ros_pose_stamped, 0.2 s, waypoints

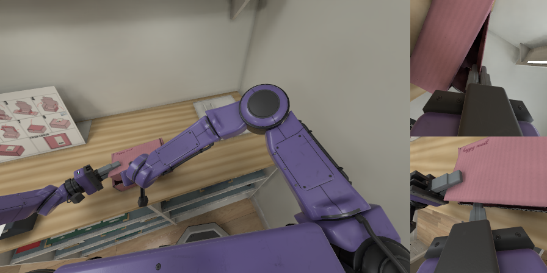R 374 241 921, 32 53 -79, 45 -81 -37, 0. L 423 307 928, 55 -82 -18, 34 3 94, 8. Base. Head -8 52. Camera 124 -10 1447, 61 -8 -79, -14 -99 0
right_pose: {position: {x: 0.3742, y: 0.2407, z: 0.9211}, orientation: {x: -0.927, y: -0.184, z: -0.219, w: 0.243}}
right_gripper: {position: 0.0000}
left_pose: {position: {x: 0.4225, y: 0.3068, z: 0.9282}, orientation: {x: 0.692, y: 0.333, z: 0.093, w: 0.634}}
left_gripper: {position: 0.0081}
base: {forward: 0.0000, left: 0.0000, turn_left: 0.000}
head: {pan: -0.138, tilt: 0.909}

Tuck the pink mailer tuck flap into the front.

right_pose: {position: {x: 0.3742, y: 0.2409, z: 0.9205}, orientation: {x: -0.926, y: -0.183, z: -0.223, w: 0.243}}
right_gripper: {position: 0.0002}
left_pose: {position: {x: 0.4168, y: 0.3055, z: 0.9159}, orientation: {x: 0.696, y: 0.302, z: 0.122, w: 0.639}}
left_gripper: {position: 0.0045}
head: {pan: -0.134, tilt: 0.908}
